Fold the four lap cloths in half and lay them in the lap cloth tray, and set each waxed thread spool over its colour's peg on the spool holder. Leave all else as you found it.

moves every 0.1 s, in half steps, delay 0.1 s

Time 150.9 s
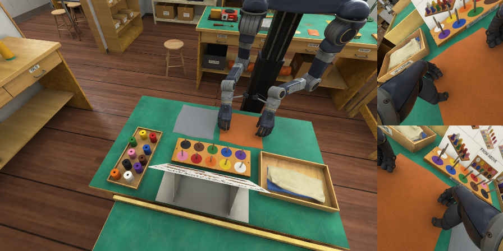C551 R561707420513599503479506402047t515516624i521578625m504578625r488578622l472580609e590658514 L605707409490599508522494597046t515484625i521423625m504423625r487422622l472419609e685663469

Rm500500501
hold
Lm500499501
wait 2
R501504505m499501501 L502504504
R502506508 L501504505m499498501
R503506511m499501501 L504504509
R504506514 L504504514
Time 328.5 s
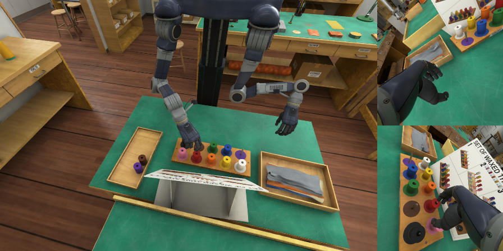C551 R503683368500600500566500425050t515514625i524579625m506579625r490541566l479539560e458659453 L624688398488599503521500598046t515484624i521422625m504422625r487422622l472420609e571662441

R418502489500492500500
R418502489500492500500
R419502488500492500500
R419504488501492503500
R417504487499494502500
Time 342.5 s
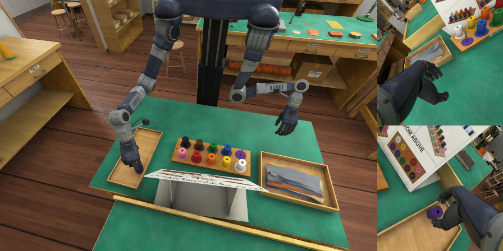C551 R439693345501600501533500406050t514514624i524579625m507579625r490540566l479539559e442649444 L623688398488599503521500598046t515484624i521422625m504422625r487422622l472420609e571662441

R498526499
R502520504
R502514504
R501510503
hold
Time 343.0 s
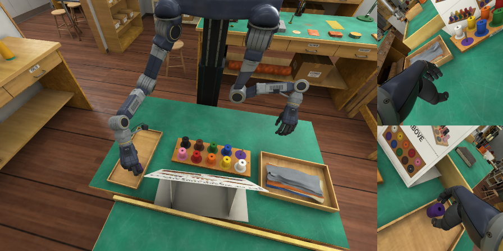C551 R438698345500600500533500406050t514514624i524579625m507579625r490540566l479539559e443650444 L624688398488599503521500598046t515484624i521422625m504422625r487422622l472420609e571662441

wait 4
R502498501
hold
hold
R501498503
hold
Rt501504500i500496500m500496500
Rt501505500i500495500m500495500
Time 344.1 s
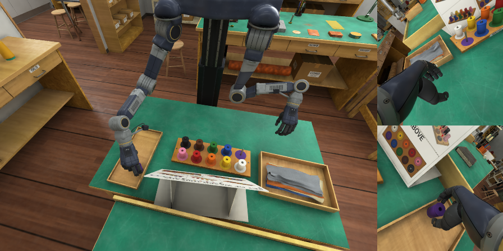C551 R438698345500600500533500406048t515515624i524578625m507578625r490540566l479539559e443650444 L624688398488599503521500598046t515484624i521422625m504422625r487422622l472420609e571662441

Rt500505500i500495500
Rt500504500i500495500m500495500
Rt500504500i500495500m500495500
Rt500504500i500495500
Rt500504500i500495500m500495500
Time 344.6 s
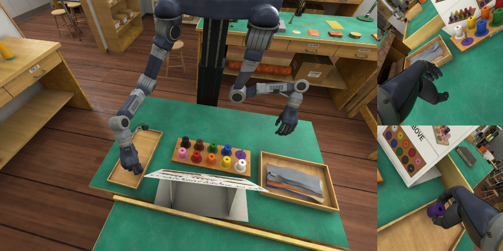C551 R438698345500600500533500406035t515521624i524571625m507571625r490540566l479539559e443650444 L624688398488599503521500598046t515484624i521422625m504422625r487422622l472420609e571662441

Rt500499500i500499500m500498500
Rt500504499i500499499
Rt501509498i499497499m500498499r500500498l500500498
Rr500500497l501500497
Ri499496500m499496499
Rr500500497l501501497
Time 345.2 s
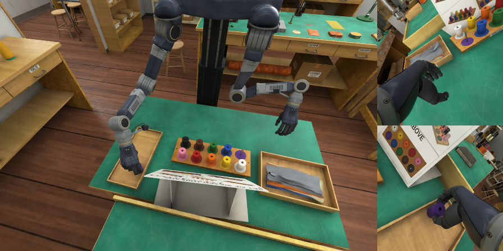C551 R438698345500600500533500406032t515523624i523570625m507570625r490540564l479539557e443650444 L624688398488599503521500598046t515484624i521422625m504422625r487422622l472420609e571662441

Rr500500497
Rl500500498
R501498503t500508499i500496499r500500497l500500498e493496500
R501488503
R499474502r500501497l500501498
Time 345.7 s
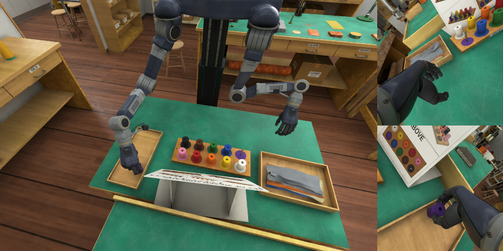C551 R438698345500600500533500406032t515523624i524569626m506569625r490540560l479540554e442649444 L624688398488599503521500598046t515484624i521422625m504422625r487422622l472420609e571662441

R502456501
R503442502i499496499l500501498
R511432509r500501499
R524428519t500509498i499495499l500501499
R542444531500498500500t500510498r499501499
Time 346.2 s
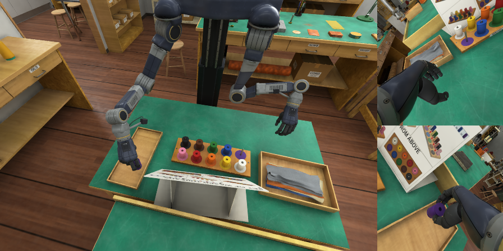C551 R440685346500600500533500406032t515523624i523569625m506569625r490541557l478541551e441648444 L624688398488599503521500598046t515484624i521422625m504422625r487422622l472420609e571662441

R556464539500496500500t501511498i500494499m501495498r499501499
R567478544500496500500
R572488544m500495498r500501499
R574494540500496500500
R575498539e524518523
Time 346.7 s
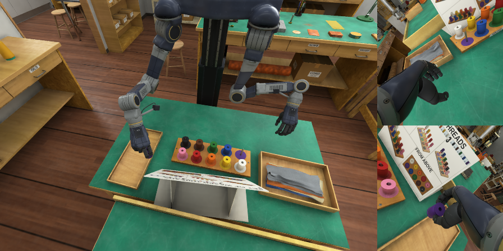C551 R457676357500600499535499406031t515523624i524569626m506569625r490543556l478542551e448655452 L624688398488599503521500598046t515484624i521422625m504422625r487422622l472420609e571662441

R576498537503496499500e525516521
R576498537e529514517
R578498534500496500500
R578498529
R577500526501496498500
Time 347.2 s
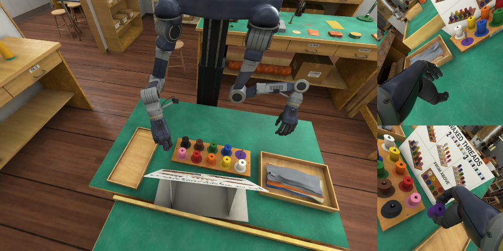C551 R479675366500600499539500408031t515523624i524569626m506569625r490543556l478542551e456659458 L624688398488599503521500598046t515484624i521422625m504422625r487422622l472420609e571662441

R576500524
R577500522500496500500
R580498521
R582498518500498500500
R582500515500496500500
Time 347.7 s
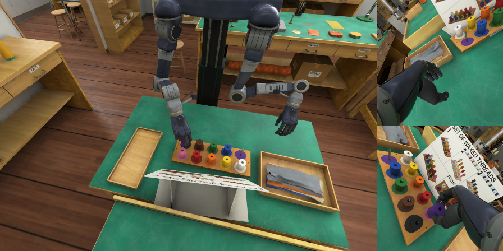C551 R499676371500600500541500409031t515523624i524569626m506569625r490543556l478542551e461660458 L624688398488599503521500598046t515484624i521422625m504422625r487422622l472420609e571662441

R581500512
R581498508498496499500
R581498503e500486449
R581498501501498498500
R580498498501496498500
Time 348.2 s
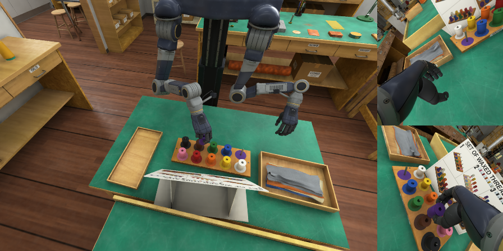C551 R524676374500600500544500410031t515523624i524569626m506569625r490543556l478542551e462657444 L624688398488599503521500598046t515484624i521422625m504422625r487422622l472420609e571663441

R581498496
R579498495498498499500
R579498495498496499500
R580500493
R580500489500498500500
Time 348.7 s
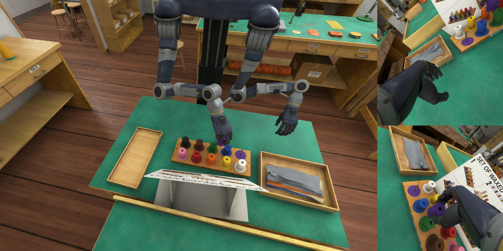C551 R545676372500600500547500412031t515523624i524569626m506569625r490543556l478542551e469652432 L624688398488599503521500598046t515484624i521422625m504422625r487422622l472420609e571663441

R579500488500496500500
R574500488e546466460
R563506488e540472470 Le501500503
R548510489
R532510493
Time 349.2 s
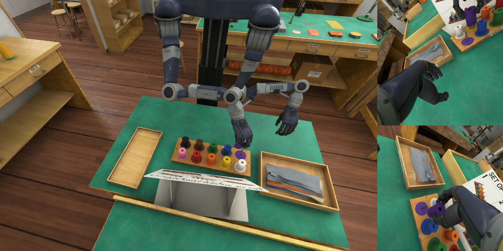C551 R566677368499600500549501413031t515523624i524569626m506569625r490543556l478542551e482643420 L624688398488599503521500598046t515484624i521422625m504422625r487422622l472420609e571662441

R518506497
R507502500
R502500501
hold
hold
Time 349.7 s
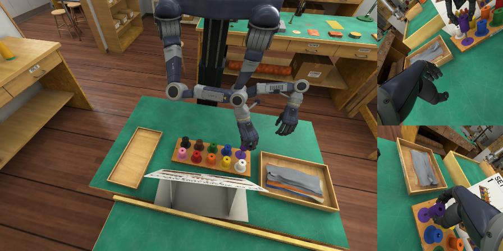C551 R572679366500600500549500413031t515523624i524569626m506569625r490543556l478542551e487642418 L624688398488599503521500598046t515484624i521422625m504422625r487422622l472420609e571663442

hold
hold
R496498502
hold
R496500502
Rt502511498i498494498
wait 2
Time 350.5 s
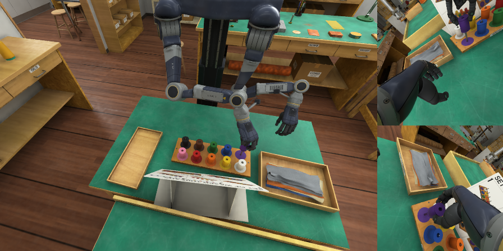C551 R571679366500600500549500413031t515523624i523569625m506569625r490543556l478542551e486642419 L624688398488599503521500598046t515484624i521422625m504422625r487422622l472420609e571663442

R499500502
R501502503499500497500
R501506503
R498508503499500497500
R496510502
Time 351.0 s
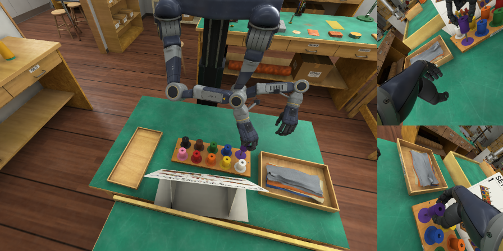C551 R572680366501600500549500413031t516523624i523569625m506569625r490543556l478542551e486642419 L624688398488599503521500598046t515484624i521422625m504422625r487422622l472420609e571663442

R497510501t500511498i500494499m501496499
R498514503499500497500
R498518503
R496522502
R499524502
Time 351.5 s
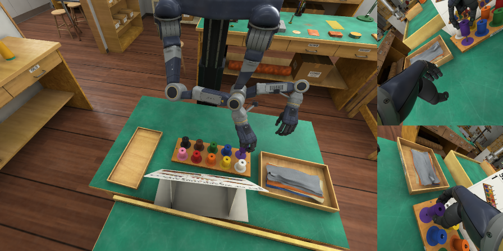C551 R571684366503600500549498413031t515523624i524569625m507569625r490543556l478542551e485644421 L624688398488599503521500598046t515484624i521422625m504422625r487422622l472420609e571663442

R499526502
R498526503
R498524503
R499520502
R499516502
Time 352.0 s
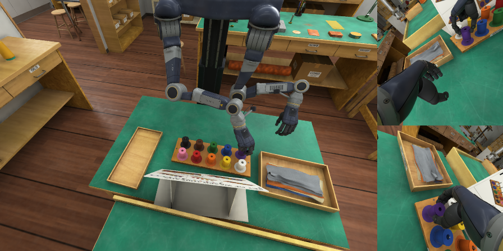C551 R571691366503600500549498413031t515523624i524569625m507569625r490543556l478542551e485646423 L624688398488599503521500598046t515484624i521422625m504422625r487422622l472420609e571663442

R499512502
R499508502
hold
R498500503
hold
